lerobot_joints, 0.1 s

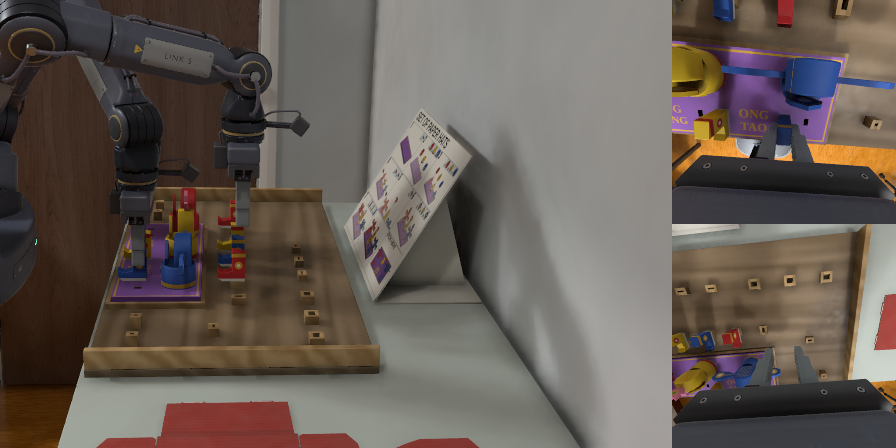R joints 12 37 24 75 -35 76 19, 551 -237 184, 0 0 -100, 0 -100 0, 29. L joints -47 54 -4 92 -15 49 56, 380 -117 73, 0 0 -100, 0 -100 0, 18. Torso joints 513. Base. Camera 515 -1694 631, 12 95 -30, 99 -11 4
{"right_j1.pos": 11.8, "right_j2.pos": 37.4, "right_j3.pos": 24.2, "right_j4.pos": 74.9, "right_j5.pos": -35.5, "right_j6.pos": 76.2, "right_j7.pos": 18.8, "right_grip.pos": 26, "left_j1.pos": -47.5, "left_j2.pos": 53.9, "left_j3.pos": -3.8, "left_j4.pos": 91.9, "left_j5.pos": -14.6, "left_j6.pos": 49.4, "left_j7.pos": 55.9, "left_grip.pos": 17, "t1.pos": 512.8, "forward.pos": 0.0, "left.pos": 0.0, "turn_left.pos": 0.0}

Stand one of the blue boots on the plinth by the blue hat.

{"right_j1.pos": 11.8, "right_j2.pos": 37.4, "right_j3.pos": 24.2, "right_j4.pos": 74.9, "right_j5.pos": -35.5, "right_j6.pos": 76.3, "right_j7.pos": 18.8, "right_grip.pos": 26, "left_j1.pos": -47.2, "left_j2.pos": 53.7, "left_j3.pos": -3.7, "left_j4.pos": 92.1, "left_j5.pos": -14.6, "left_j6.pos": 49.0, "left_j7.pos": 55.7, "left_grip.pos": 27, "t1.pos": 512.8, "forward.pos": 0.0, "left.pos": -0.2, "turn_left.pos": 0.0}
